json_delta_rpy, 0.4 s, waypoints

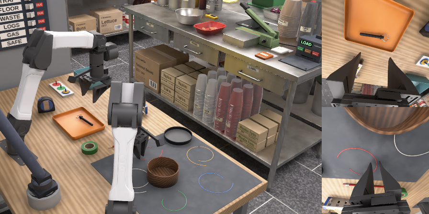R 364 -59 879, -1 9 -100, -98 -18 -1, 20. L 397 297 969, -1 3 -100, 3 100 3, 75. Camera -391 -854 1715, 63 59 -50, 70 -72 3

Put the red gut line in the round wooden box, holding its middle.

{"right": {"position": {"x": 0.0, "y": 0.2, "z": -4.5}}}
